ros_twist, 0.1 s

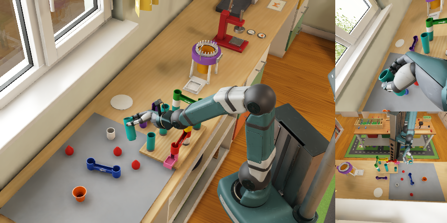R 337 -443 311, 87 -37 -33, -49 -73 -48, 32, tips 15 20 124, 21 67 125, 4 67 126. Base. Camera 854 676 1573, -37 -61 -70, -88 48 5

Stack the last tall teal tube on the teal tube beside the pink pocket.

twist: {linear: {x: -0.162, y: -0.064, z: -0.112}, angular: {x: -0.67, y: 0.02, z: -0.29}}
gripper: {position: 0.017}
thumb: {thumb_x: 0.000, thumb_y: 0.000, thumb_z: 0.000}
index: {index_x: 0.000, index_y: 0.000, index_z: 0.000}
middle: {middle_x: 0.000, middle_y: 0.000, middle_z: 0.000}
cmd_vel: {linear: {x: 0.000, y: 0.000}, angular: {z: 0.00}}
